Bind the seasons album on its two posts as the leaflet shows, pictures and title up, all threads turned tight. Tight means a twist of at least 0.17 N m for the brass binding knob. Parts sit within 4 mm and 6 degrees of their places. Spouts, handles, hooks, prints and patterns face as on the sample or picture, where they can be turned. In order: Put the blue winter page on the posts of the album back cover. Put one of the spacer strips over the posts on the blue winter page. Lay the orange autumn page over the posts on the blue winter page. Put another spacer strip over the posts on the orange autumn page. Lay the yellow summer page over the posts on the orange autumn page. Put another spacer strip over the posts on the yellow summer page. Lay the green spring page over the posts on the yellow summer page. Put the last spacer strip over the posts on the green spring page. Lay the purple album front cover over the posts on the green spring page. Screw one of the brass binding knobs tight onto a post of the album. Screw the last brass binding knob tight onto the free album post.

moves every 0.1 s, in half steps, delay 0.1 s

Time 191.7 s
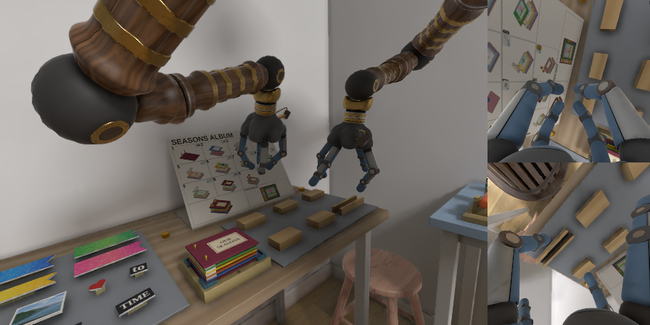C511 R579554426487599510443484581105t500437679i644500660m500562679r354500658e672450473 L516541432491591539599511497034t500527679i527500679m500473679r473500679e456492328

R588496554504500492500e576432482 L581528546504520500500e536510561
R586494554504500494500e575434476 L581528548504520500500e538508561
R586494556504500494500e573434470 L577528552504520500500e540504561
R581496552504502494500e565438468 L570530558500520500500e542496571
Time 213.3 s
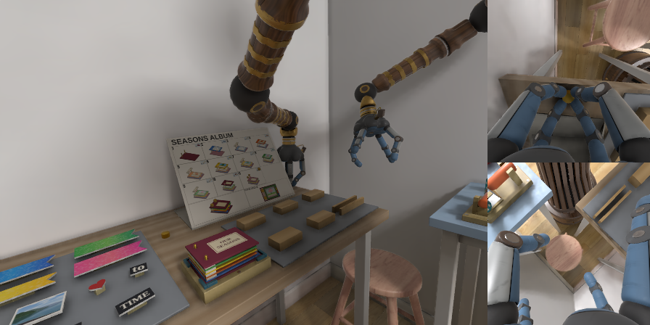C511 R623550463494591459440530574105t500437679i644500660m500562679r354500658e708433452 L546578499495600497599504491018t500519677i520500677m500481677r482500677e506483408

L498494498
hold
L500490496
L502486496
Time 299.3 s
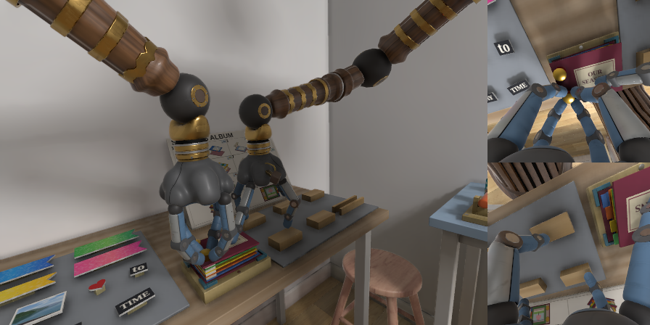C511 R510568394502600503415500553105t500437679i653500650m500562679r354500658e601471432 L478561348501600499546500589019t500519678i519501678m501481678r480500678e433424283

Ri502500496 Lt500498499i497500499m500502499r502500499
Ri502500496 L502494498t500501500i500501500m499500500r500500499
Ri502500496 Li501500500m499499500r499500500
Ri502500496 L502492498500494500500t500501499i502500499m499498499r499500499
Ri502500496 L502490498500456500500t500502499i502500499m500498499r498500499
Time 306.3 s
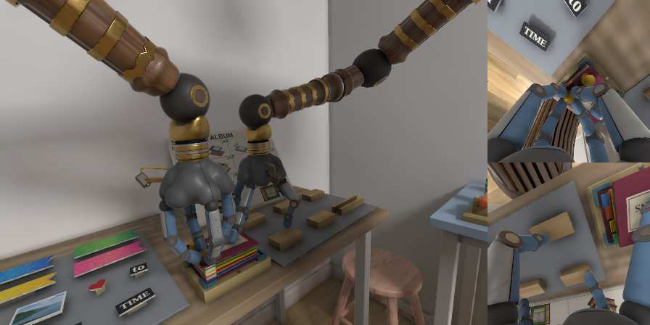C511 R510568394502600503415500553105t500437679i653500651m500562679r354500658e601471432 L478561348501600500461500592019t500519678i519500678m499481678r481501678e433424282

L502498498500592500500e498498504
L502498498502592500500e500498500
L502496498502588500500e500496498
L502496498500556500500e498496500
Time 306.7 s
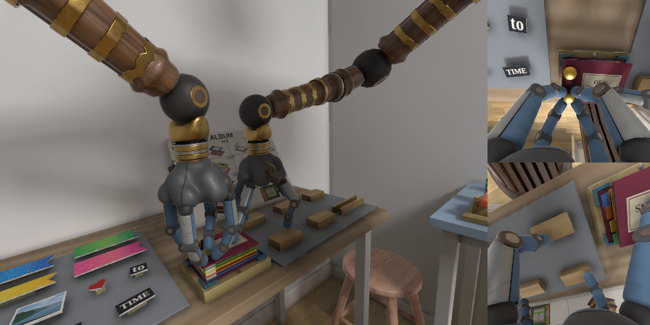C511 R510568394502600503415500553105t500437679i653500651m500562679r354500658e601471432 L478561348501600500530500595019t500519678i519500678m500481678r481500678e433424282

L502496498500520500500
hold
hold
Lt500495498i493500497m500506497r507500497
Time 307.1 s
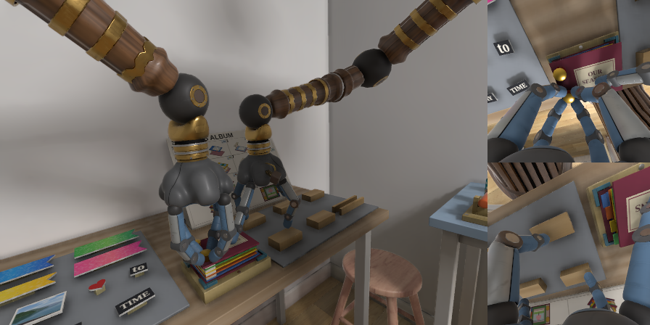C511 R510568394502600503415500553105t500437679i653500650m500562679r354500658e601471432 L478561348501600500546500589019t500519678i519500678m500481678r481500678e433424282

L502494500t500499500i499500500m500501500r501500500
L502492500t500501500i501500500m500499500r499500500
L502492498500492502500t500501499i501500499m500499499r499500499
L504490498500450502500t500502499i502500499m500498499r498500499e521532453
L504490498500406500500t500503500i503500500m500497500r498500500e544564413
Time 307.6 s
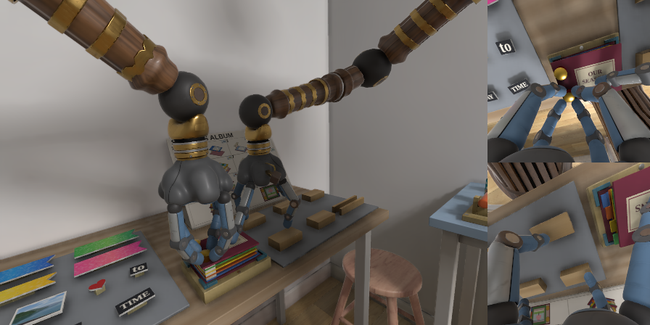C511 R510568394502600503415500553105t500437679i653500650m500562679r354500658e601471432 L477560348500600500539500592022t500521678i520500678m500480677r479500679e435426277

L504492498500388500500t500503500i504500500r496500500e559584402
L504496498500386500500t500503501i504500501m500497501e562584418
Ri502499496 L502498500500394502500m500497501e539552457
Ri503499496 L502500502498404502500e510518490
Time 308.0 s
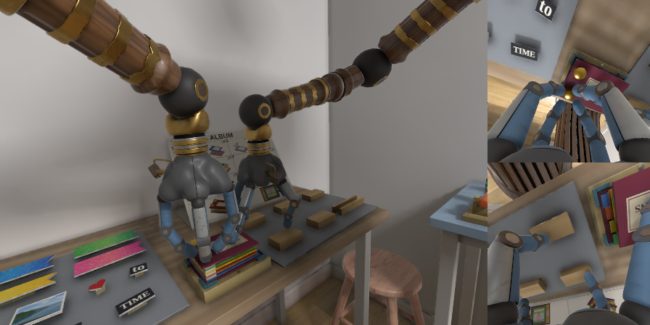C511 R510568393502600504415500553105t500437679i653500651m500562679r354500658e601471432 L478559348501600500456500590029t500525679i524500678m500476678r475500678e447442260

L502500502498408500500e500504502
L502500500500408500500e498498500
Ri502500496 L504498498500408502500e496496500
Ri502500496 L504498496500410502500e496496502
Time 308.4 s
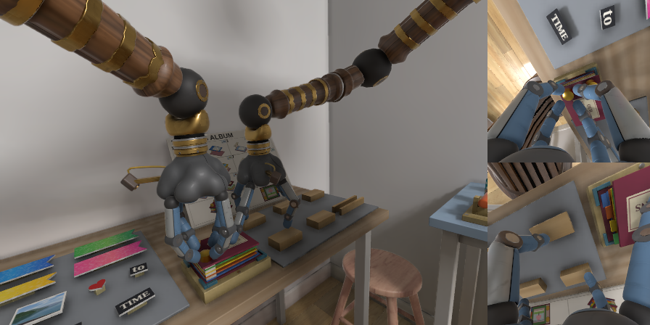C511 R510568394502600503415500553105t500437679i653499650m500562679r354500658e601471432 L477559348501600500408501539031t500525679i525500679m500475679r475500678e447442260

Ri502500496 L504498498500410500500e498498504
Ri502500496 L502498500500408500500e498500504
Ri502500496 L502498500500406500500e498500504
Ri502500496 L502498498500408500500e498498504
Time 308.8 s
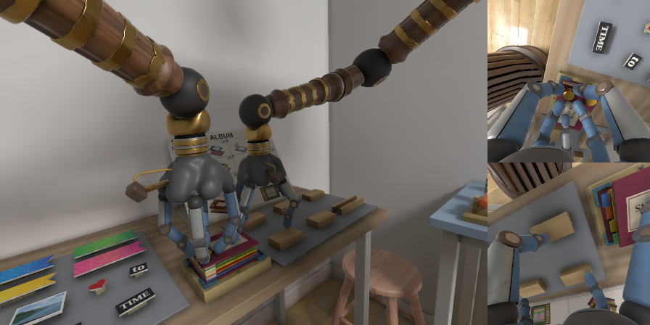C511 R510568394502600504415500553105t500437679i653500650m500562679r354500658e601471432 L477559348500600500405500469031t500525679i525500679m500475679r475500678e447442260

Ri502500496 L502498498500408500500e496496506
Ri502500496 L504500498500408500500e496498506
Ri502500496 L504500500500408500500e498502504
Ri502500496 L502498500500408500500e498500504
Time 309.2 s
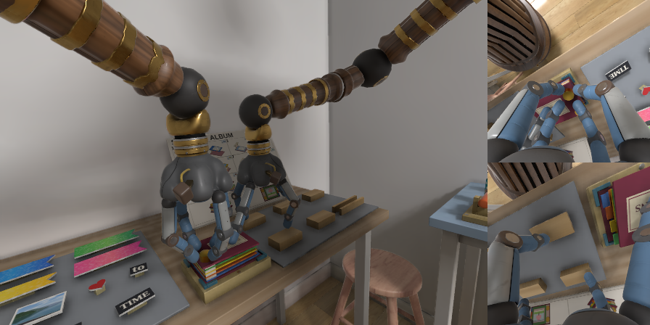C511 R510568394502600503415500553105t500437679i653500650m500562679r354500658e601471432 L478559348500600500449500414031t500525679i525500679m500475679r475500678e447442260

Ri502500496 L502498498500408500500e498498502
Ri502500496 L502498498500408500500e498498502
Ri502500496 L502498500500408500500e498500502
Ri502500496 L502498500500408500500e498500502
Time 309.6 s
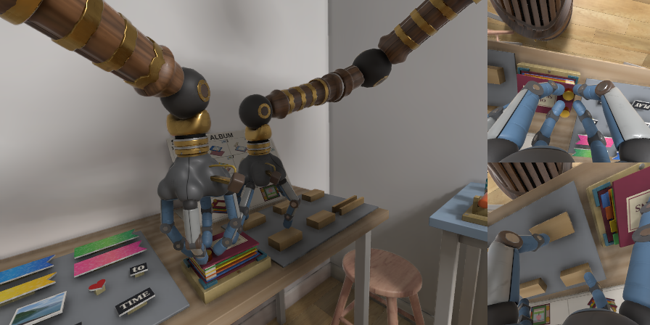C511 R510568394502600503415500553105t500437679i653500650m500562679r354500658e601471432 L478559348500600500518500402031t500525679i525500679m500475679r475500678e447442260

Ri502500496 L502498498500408500500e498498502
Ri502500496 L502498498500408500500e498498502
Ri502500496 L504498498500408500500e498498502
Ri502500496 L504498500500408500500e498498502
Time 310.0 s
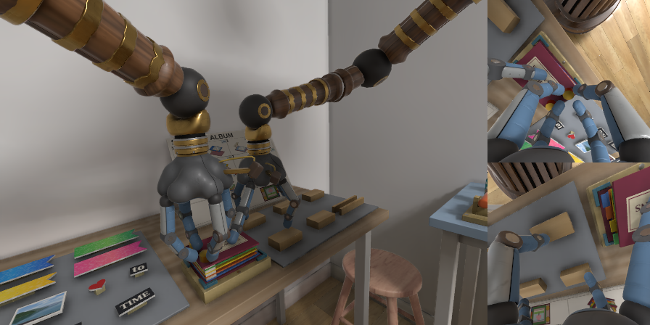C511 R510568394502600503415500553105t500437679i653500650m500562679r354500658e601471432 L477559348500600500578500438031t500525679i525500679m500475679r475500678e447442260

Ri502500496 L502500500500408500500e498498502
Ri502500496 L502504498500408500500e498500502
Ri502500496 L502504498500408500500e500504502
Ri502500496 L502506500500408500500e500504502
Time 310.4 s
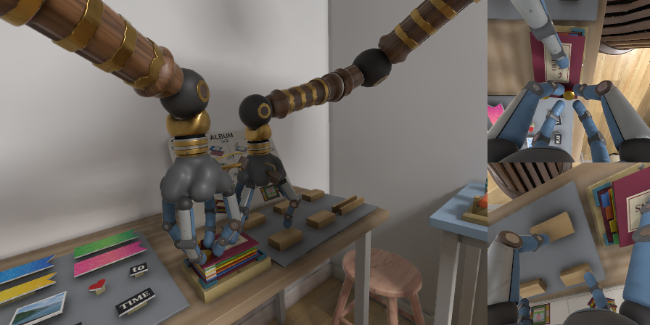C511 R510568394502600503415500553105t500437679i653500651m500562679r354500658e601471432 L478560348501600500600499505031t500525679i525500679m500475679r475500678e447443260

Ri502500496 L502508498500408500500e500504502
Ri502500496 L502506498500430502500t500495500i496500500m500504500r504500500e500504502
Ri502500496 L502502498500468502500
Ri502500496 Lt500494500i495500500m500505500
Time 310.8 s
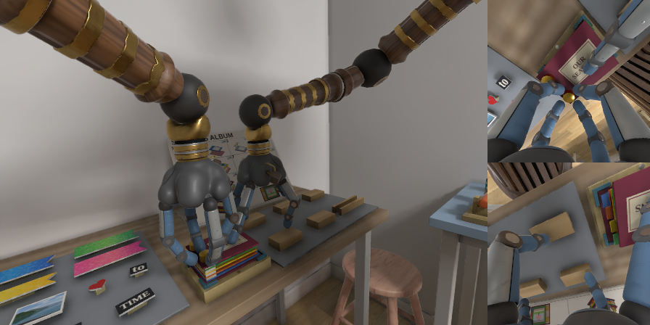C511 R510568394502600503415500553105t500437679i653500651m500562679r354500658e601471432 L478561348500600500581500559027t500523679i524500679m500476679r476500679e448444260

Ri502500496 L502498498500500500500i495500500m500505500r504500500
Ri502500496 Lt500497498i497500498m500503498r503500498
Ri502500496 Lt500494496i492500495m500508495r508500496
Ri502500496 Lt500491495i488500493m500512493r511500494
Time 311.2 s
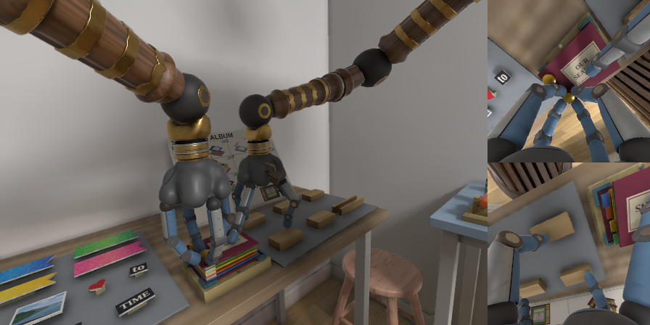C511 R510568394502600503415500553105t500437679i653500651m500562679r354500658e601471432 L478561348500600500580500560020t500520679i520500678m500480678r480500678e448444260

Ri502500496 Lt500490495r511500494
Ri503500496 L502496500500526500500e477474525
L502498500500574500500t500494497i493500497m500506497r506500497
L502498500502606500500i493500496e434414590
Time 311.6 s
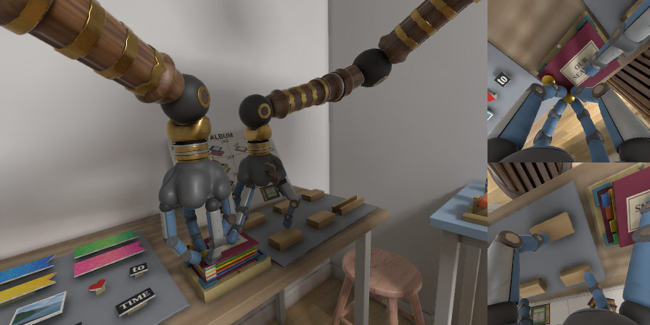C511 R510568393502600504415500553105t500437679i653500651m500562679r354500658e601471432 L478562348500600500589500546018t500519678i519500677m499482677r481501677e443438266

L502496498502616500500t500493496i491501495m501508495r508499495
L502496498500612500500t500492495i490501494m502510494r510499494e456430585
L502496498500602500500t500491495i489501494m502511494r511499494e481466543
L502496498500596500500e494490516
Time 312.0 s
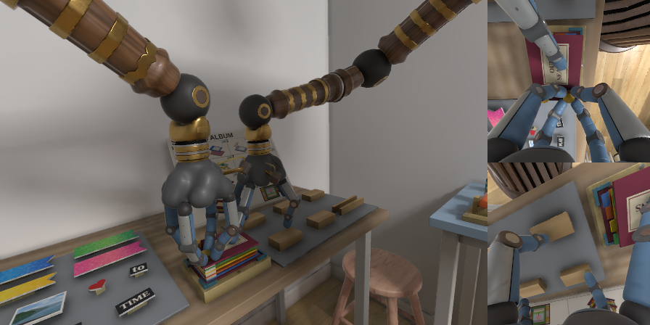C511 R510568394502600503415500553105t500437679i653500650m500562679r354500658e601471432 L478562348500600500593500463018t500519678i519500677m499481677r481501677e433424282

L502496498500592500500e498498506
L502496498500592500500r510500495e498496502
Ri502500496 L502496498500592500500e500498502
Ri502500496 L502498500500592500500e500502504
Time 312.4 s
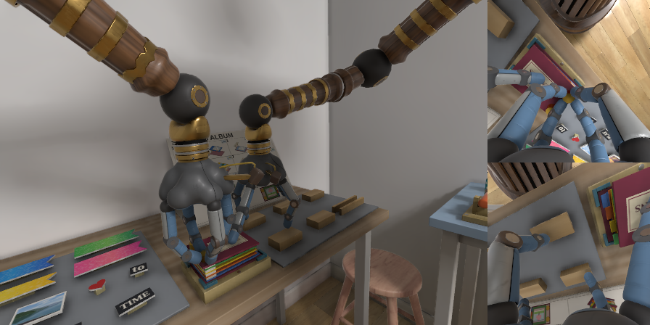C511 R510568394502600503415500553105t500437679i653500650m500562679r354500658e601471432 L478562348500600500537500407018t500518678i519500677m500481677r481500677e433424282

Ri502500496 L502498500500592500500e498498500
Ri502500496 L502496498500592500500e498496502
Ri502500496 L502496498500592500500e498496500
Ri502501496 L502498498500592500500e500502504
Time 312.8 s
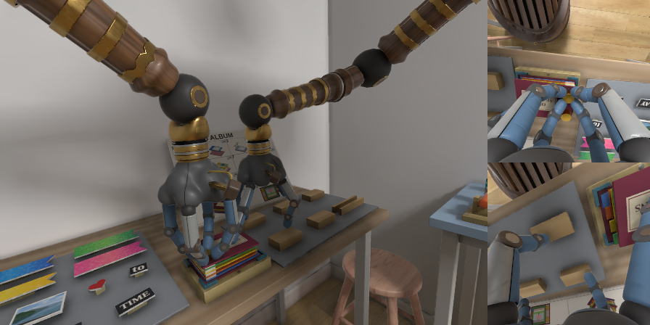C511 R510568394502600503415500553105t500437679i653500651m500562679r354500658e601471432 L478562348501600500476500403018t500518678i519500677m500481677r481500677e433424282

Ri502501496 L502496498502592500500e500498504
Ri502500496 L502496498502594500500e500498504
Ri502500496 L502496498500594502500i489502494e500502504
Ri502500496 L502496500500592502500e500502500
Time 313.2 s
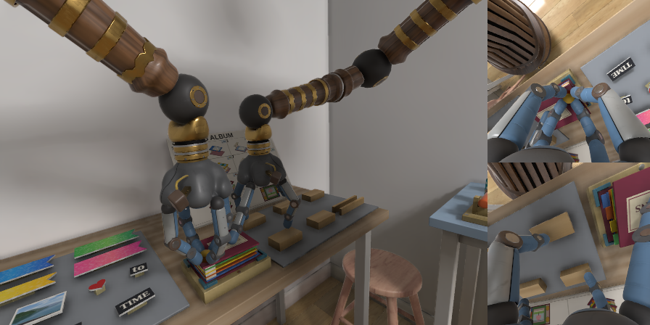C511 R510568394502600503415500553105t500437679i653500651m500562679r354500658e601471432 L478562348501600500418500443018t500518678i519500677m500481677r481500677e433424282

Ri502500496 L502496498500592500500e500500502
Ri502500496 L502498498500592500500e498498504
Ri502500496 L502498498502592500500e500498502
Ri502500496 L502496498502592500500e500496502
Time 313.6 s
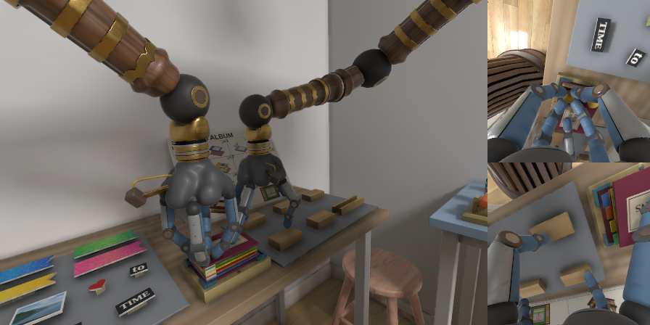C511 R510568394502600503415500553105t500437679i653500651m500562679r354500658e601472432 L478562348500600500401500511018t500518678i518499677m499481677r481501677e433424282

Ri502500496 L502496498500592500500e500500504
Ri502500496 L502496498500592500500i490504494m504511494r511498494e500500504
Ri502500496 L502496500500592500500t500493497i492504496m505509496r509497496e500500498
Ri502500496 L504496498500594500500t500492496i491505495m505510495r510496495e500500500
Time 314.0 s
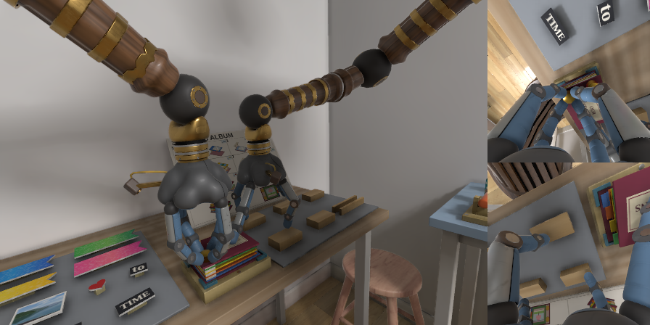C511 R510568394502600503415500553105t500437679i653500651m500562679r354500658e601471432 L477562348500600500432501573018t500518678i518499677m498481677r481502677e433425282

Ri502500496 L504496498502594500500i490505495m505511494r511496494e498494504
Ri502500496 L504498498502592500500t500493496i492504496m504509495r510496495e498494500
Ri502500496 L502498498500592500500t500494497i494504497m504506497r507496496e500500502
Ri502500496 L502496498500594500500e500500504
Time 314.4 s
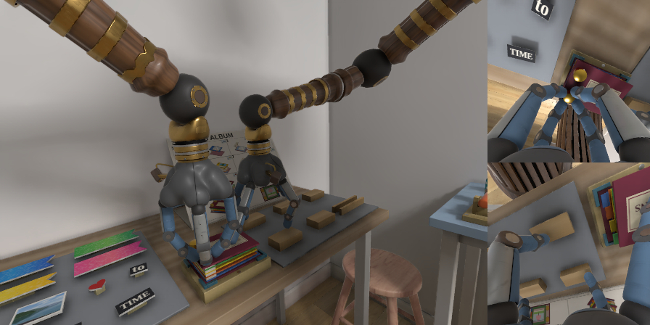C511 R510568394502600503415500553105t500437679i653500651m500562679r354500658e601471432 L478562348500600500496500600018t500519678i518500677m499481677r481502677e433424282

Ri502500496 L504496498500588500500e498498504
Ri502500496 L504498498500554500500t500493496i492504496m505509495r509494495e498498502
Ri502500496 L500498498t500492496i491500495m504512494r510495495
Ri502500496 Lt500493496i492500496m501509495r508498496
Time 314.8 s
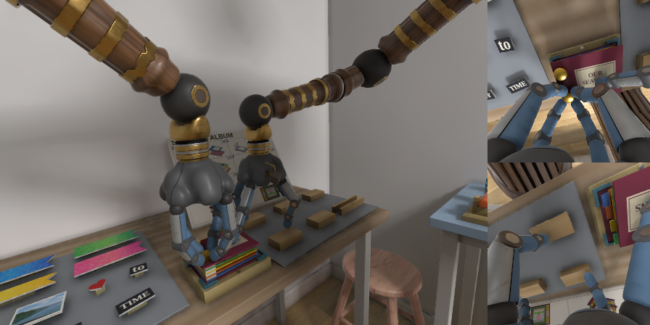C511 R510568394502600503415500553105t500437679i653500651m500562679r354500658e601471432 L478561348501600500546500589018t500519678i519503677m501481678r481499677e433424282

Ri502500496 Lt500494497i493500496m500508496r507500497
Ri502500496 Lt500495497i494500497m500506497r506500497
Ri502500496 Lt500498499i498500499m500502499r502500499
Ri502500496 L502496498t500501500i501500500m500499500r500499500
Ri502500496 L502494498t500501500i501500500r499499500
Ri502500496 L502494498500494500500t500501500i502500500m500498500r498500500
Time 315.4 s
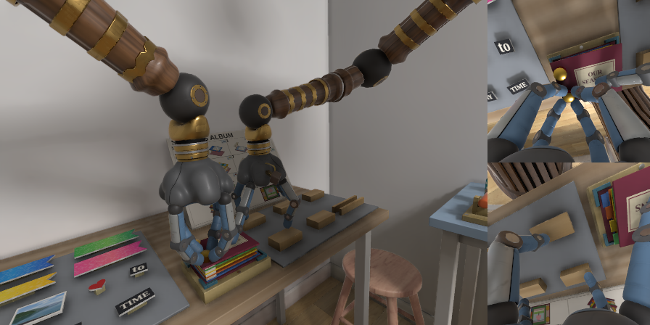C511 R510568394502600503415500553105t500437679i653500651m500562679r354500658e601471432 L478561348501600500545500589021t500521679i520503678m501480678r480499677e433424282

Ri503501496 L502494500500454500500t500502500i503500500m500497500r498500500e519530457
L504496500500410500500t500503499r497500499
L504502498500392500500e557586406
Ri502500496 L502508498500400502500t500497500i500497501m499500501r500501501e564592416
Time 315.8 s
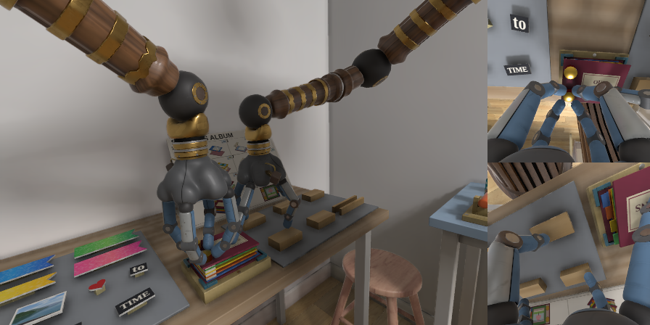C511 R510568393502600504415500552105t500437679i653500650m500562679r354500658e601471432 L478561348501600500490500599027t500524678i523503678m501477678r477499676e441435267

Ri502500496 L502506498500438502500t500497501i498497501m499502501r502501502
Ri503500496 L504502500t500497501i497498501m499503501r506501502
Lt500501500i496500500m500504500r503501501
Lt500499500i499500500m500501500r500501500
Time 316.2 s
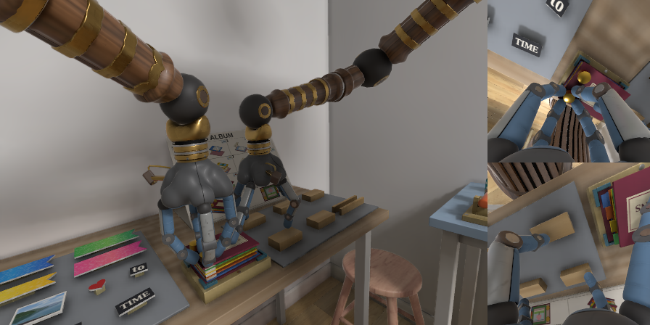C511 R510568394502600504415500553105t500437679i653500650m500562679r354500658e601471432 L478561348501600500463500593022t500521679i521500679m500479679r480499679e447443261

Ri502500496 Lt500492496i490500494m500510494r509501494
Ri502500496 Lt500485492i480500488m500520488r520500488
Ri502500496 Lt500484491i478500486m500522486r523500486
Ri502500496 Lt500483490i476500485m499524485r524501485
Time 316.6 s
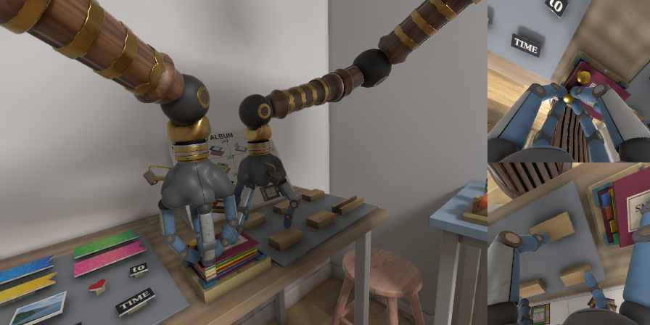C511 R510568394502600504415500553105t500437679i653500650m500562679r354500658e601471432 L478562348501600500463500593018t500518678i518500677m501481677r481499677e447443261

Ri502499496 L502498498500502500500t500483490i476499485m499525485r524501485e490488510
Ri502499496 L502498498500506500500e479474525
Ri502500496 L502498498500518500500e459450553
Ri502500496 L502498498500532500500e446430578
